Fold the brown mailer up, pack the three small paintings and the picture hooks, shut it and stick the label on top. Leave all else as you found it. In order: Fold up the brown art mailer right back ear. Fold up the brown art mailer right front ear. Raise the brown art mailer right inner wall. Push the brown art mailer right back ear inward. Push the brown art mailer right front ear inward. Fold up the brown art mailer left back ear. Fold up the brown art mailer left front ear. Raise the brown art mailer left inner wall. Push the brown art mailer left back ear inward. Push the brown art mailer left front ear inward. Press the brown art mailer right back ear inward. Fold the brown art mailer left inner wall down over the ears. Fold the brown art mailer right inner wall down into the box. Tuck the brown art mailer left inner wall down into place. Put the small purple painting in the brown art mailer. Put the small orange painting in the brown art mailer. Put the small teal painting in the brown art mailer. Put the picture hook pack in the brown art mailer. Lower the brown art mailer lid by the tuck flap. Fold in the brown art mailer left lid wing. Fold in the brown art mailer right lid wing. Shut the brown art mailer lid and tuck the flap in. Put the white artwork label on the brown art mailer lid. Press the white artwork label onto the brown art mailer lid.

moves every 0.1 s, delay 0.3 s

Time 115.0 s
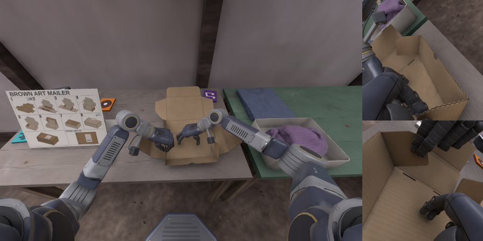C548 R509649346499600501401498511083t515498624i524596625m506596625r490540566l479539560e592595294 L481634328500600503400500494000t516462624i520450625m507449626r490459557l478459552e415618274 E500548

L498516519490499500500t501472487r500499499
L498516516491499500500
Rt501508501 L499515512493500500500
Rm499498502 L499514509495500500500
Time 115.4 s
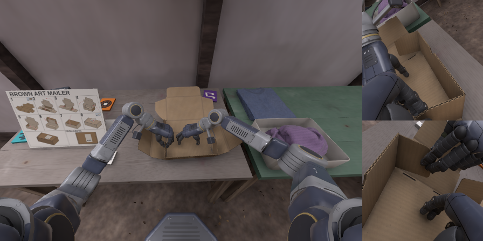C548 R509649346499600501401499511083t515498624i524596625m506596625r490540566l479539560e592595294 L480637335502599485400501494000t515462624i520450625m505449626r490458556l478458551e416613284 E500548

L498512506
Rt501507501 L498510504500499501500
Lt504471487
Rm500498502
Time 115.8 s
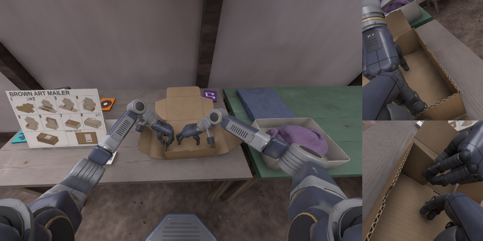C548 R509649346499600501401499511084t515498624i524596625m506596625r490540566l479539560e592595294 L480642339503596473400501494000t515462624i519450625m505449626r490457556l478458551e419610289 E500548

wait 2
R503509498t502506501
R503500498m501499502
R504485499m501498502
R505468500t500498500e508482505
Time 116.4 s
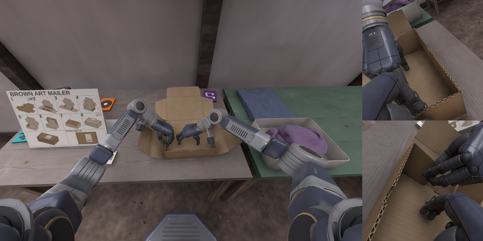C548 R509649347499600501401499511083t514498624i524596625m506596625r490540566l479539560e592595295 L480642340503596473400502494000t516462624i520450625m505449626r490457556l478458551e419610290 E500548

R509454500t499495499m500500499e512476505
R513450500t499494499m500501498e512476504
R513458500e510480502
R510470500
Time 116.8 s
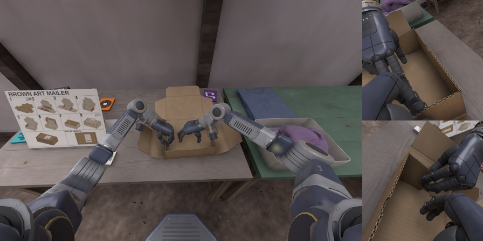C548 R511640345500600500401500511079t516502625i524596625m506595627r490540566l479539560e594592294 L480642339503596473400502494000t516461624i520450625m505449626r490457556l478458551e419610289 E500548

R505485500m500501500
hold
R499500499
hold
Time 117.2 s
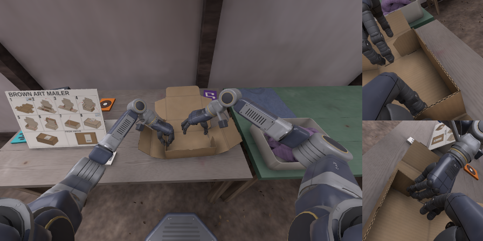C548 R516624345500600500401500511084t515498624i524596625m506596625r490540566l479539560e599583295 L480642339503596473400502494000t516461624i519450625m505449626r490457556l478458551e419610289 E500548

R501500501t500504500i500495500m500496500
R505500505503498500500t500512500i500487500m500488500
R510500510505497500500t500512500i500487500m500488500
R517499516508496500500t500511500i500488500m500488500
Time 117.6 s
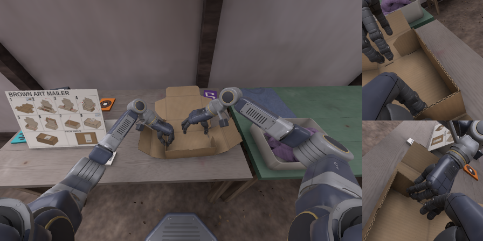C548 R516623345500600499401500511084t515498624i524596625m506596625r490540566l479539560e599583295 L480642339503596473400502494000t516461624i519450625m505449626r490457556l478458551e419610288 E500548

R522499521510495500500t500511500i500488500m500488500
R524499523511494500500t500510500i500489500m500488500
R524498523511494500500t500510500i500495500m500495500e505499496
R524498523511494499500t500502500i500496500m500495500e505497497
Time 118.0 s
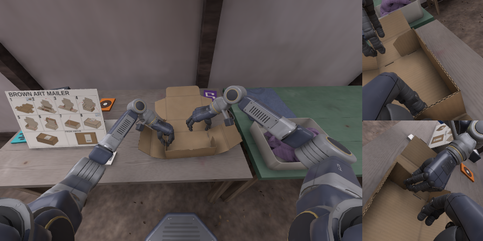C548 R522623351500600509400499506057t515511624i524581625m506582625r490540566l479539560e600583294 L480642339503596473400502494000t516461624i519450625m505449626r490457556l478458551e419610288 E500548

R524499522511494499500t500503500
R521501520510495500500i499498500m500498500
R517504518508496500500t500511498i499495499m500495498r500500498l500500498
R511507514t500503500i500499500m500498500r499500500l500499500
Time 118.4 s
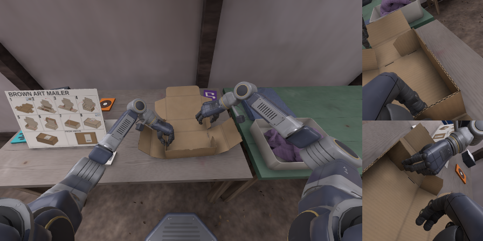C548 R532622362499597525400500496038t515520625i524573625m506573626r490540566l479539560e602583292 L480642339503596473400502494000t516461624i519450625m505449626r490457556l478458551e419610289 E500548

R505511510501499500500t499500500i500501500m500501500r500500501
R501514508t500496501r500500501l500500501
R500516508m500502500
R500518507t500499500
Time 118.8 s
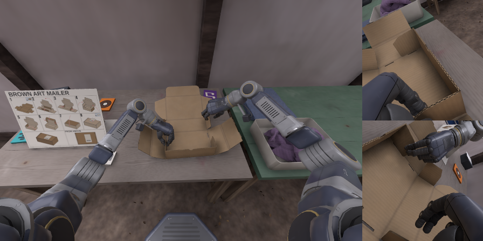C548 R539624370497594534400500491029t515526624i524569625m506569625r490540565l479539559e602585291 L480642339503596473400502494000t516461624i519450625m505449626r490457556l478458551e419610288 E500548

R500518506e494504503
R499515505e495502503
R499511504
hold
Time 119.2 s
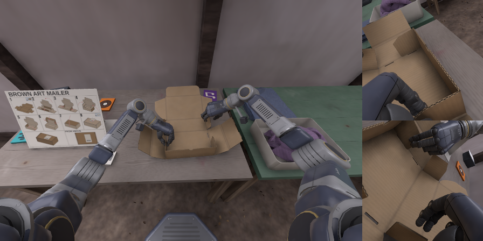C548 R539632373497594533400500491034t515523624i523572625m506572625r490540566l479539560e599587293 L480642339503596473400502494000t516461624i519450625m505449626r490457556l478458551e419610288 E500548

hold
hold
hold
hold
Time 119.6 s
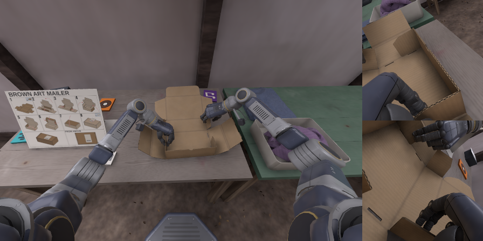C548 R539635374497594533400500491034t515522624i523572625m506572625r490540566l479539560e597589293 L480642339503596473400502494000t516461624i519450625m505449626r490457556l478458551e419610288 E500548

hold
R499500500
hold
hold
R499500500
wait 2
Rt500505500i500496500m500495500
hold
Rt500505500i500496500
Rt500504500i500496500m500495500
Rt500504500i500496500m500495500
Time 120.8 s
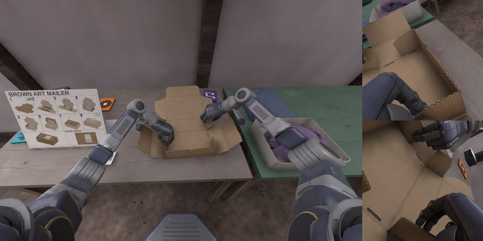C548 R539635375497594534400500491033t515523624i523571625m506571625r490540566l479539560e597589294 L480642339503596473400502494000t516461624i519450625m505449626r490457556l478458551e419610288 E500548

Rt500504500i500496500m500495500
Rt500504500i500496500m500495500
Rt500504500i500496500m500495500
Rt500504500i500495500m500495500
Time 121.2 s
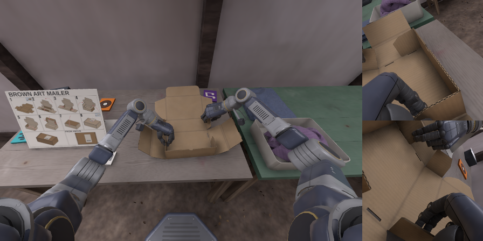C548 R539635375497594534400500491021t515529624i523565625m506564625r490540566l479539560e597589294 L480642339503596473400502494000t516461624i519450625m505449626r490457556l478458551e419610288 E500548

Rt500504500i500495500m500495500
Rt500504500i500495500m500495500
Rt500504500i500495500m500495500
Rt500505500i500495500m500495500
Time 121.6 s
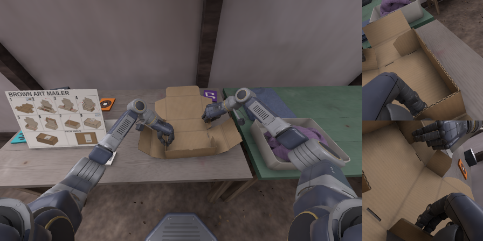C548 R539635375497594534400500491011t515534624i523560625m506558625r490540566l479539560e597589294 L480642339503596473400502494000t516461624i519450625m505449626r490457556l478458551e419610288 E500548

Rt499500500i500495500m500499500
Rt500506498i499498499m500497498
Rt502518493i498494497m499491495r500500498l500500498
Rt504529486i497489494m499487492r500500497l501500497
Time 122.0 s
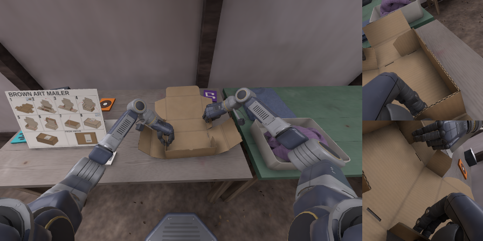C548 R539635375497594534400500491003t515537625i524555625m506554626r490540566l479539560e597589294 L480642339503596473400502494000t516461624i519450625m505449626r490457556l478458551e419610288 E500548

Rt504530485i497487493m498485491
Rr500500497l501501497
Rt503528486i498487494r500500497
Rm496485491l500500498
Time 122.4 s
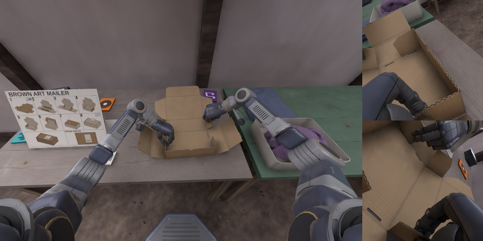C548 R539636374497594534400500491000t515540624i523553625m507553625r490540564l479539558e597589293 L480642339503596473400502494000t516461624i519450625m505449626r490457556l478458551e419610288 E500548

Ri498488495r500500497l500500498
hold
Rr500501497l500501498
R500499499501500499500
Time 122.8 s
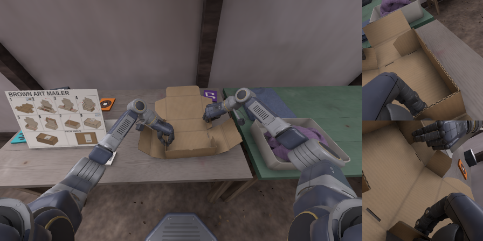C548 R539635374497594534400500491000t516540624i524552624m508553625r490540561l479540555e597589293 L480642339503596473400502494000t516461624i519450625m505449626r490457556l478458551e419610288 E500548

R500499496503500500500
R500498491505500500500r500501498l500501498
R499499485508500500500
R498500482511500501500
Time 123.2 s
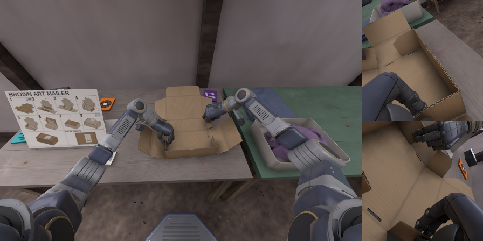C548 R539635374497594534400500491000t515540624i523552625m505553625r490541558l479541553e597589293 L480642339503596473400502494000t516461624i519450625m505449626r490457556l478458551e419610288 E500548

R498502479512500501500i497487494m500485492r499502499
R498504478512500501500e511518468
R497508478511500501500e508519467
R497511478511500501500e503521466
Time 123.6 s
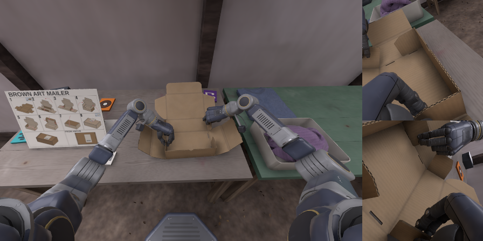C548 R539635369496589545400501491000t515540624i523553625m505552625r490541556l478542551e602594285 L480642339503596473400502494000t516461624i519450625m505449626r490457556l478458551e419610288 E500548

R497514480510500501500
R497516482509499501500
R498517485508499501500
R498517488508500501500
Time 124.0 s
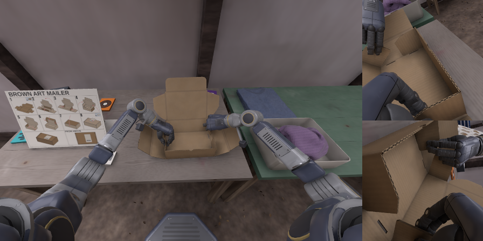C548 R538636361495579562400501491000t514540624i524553625m505552624r490543556l478542551e606602270 L480642340503596473400502494000t516461624i519450625m505449626r490457556l478458551e419610289 E500548

R498515492508500500500
R498512496508499500500
R499510498510499500500t506528486i496486493m500487493
R499509498511499501500
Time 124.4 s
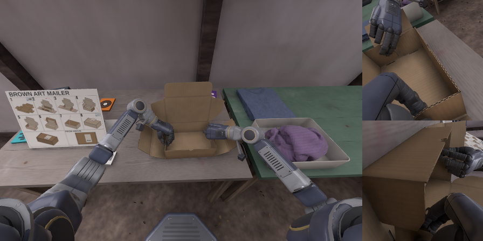C548 R537640356494568573400500492000t514540623i524553625m505551624r490543556l478542551e603611257 L480642340503596473400502494000t516461624i519450625m505449626r490457556l478458551e419610289 E500548

R499508499511499501500
R500508500510500500500e489509485
R500507500508500500500
R500507500506499500500
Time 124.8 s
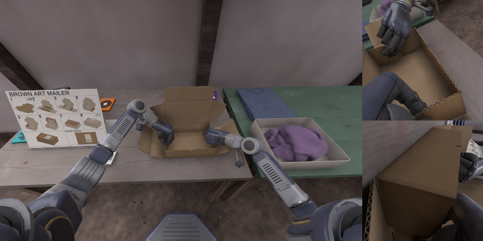C548 R537641355493554584400500491000t514540623i523553625m504551624r490543556l478542551e598617247 L480642340503596473400502494000t516461624i519450625m505449626r490457556l478458551e419610289 E500548

R500507500504499500500
hold
hold
hold
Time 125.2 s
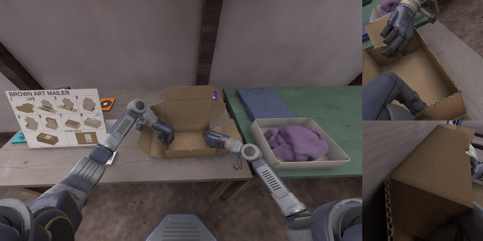C548 R537641355492542590400500492000t514541623i522553625m504552625r490543556l478542551e594620242 L480642340503596473400502494000t516461624i519450625m505449626r490457556l478458551e419610289 E500548

L498508499t502478490i500513494m500512493
L498507499t501492498i500504499m500504498
L497505499t500501500i500499500m500499500
L497502498t500502500i499498500m498498500
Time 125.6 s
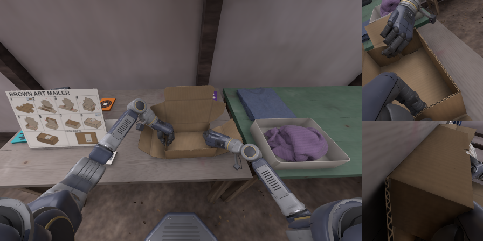C548 R537641355493543590400500492000t514541623i522553625m504552625r490543556l478542551e594620242 L481642340503596473400502494000t516461624i519450625m505449626r490457556l478458551e419610289 E500548

L498500498t500503500i499495501m498497500
L499498499t500503500i499495500m499496500
L499497499t500509500i501485499m499488500r500502504l501502502
L500494500i502486500r500501503l501503504
